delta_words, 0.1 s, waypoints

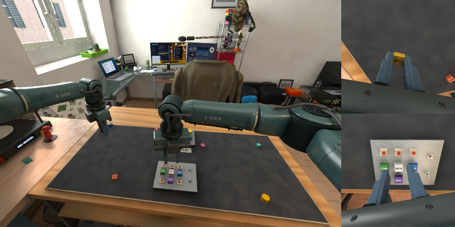R 3 400 330, 0 100 0, 99 0 13, 30. L -294 399 480, -1 100 0, 75 0 -66, 18. Base. Camera 497, 0 53 85, 100 0 0

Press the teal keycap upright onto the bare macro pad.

R right 72 down 1 away 23 tipaway 0 L right 25 near 8 cw 14 close 18 B500500500
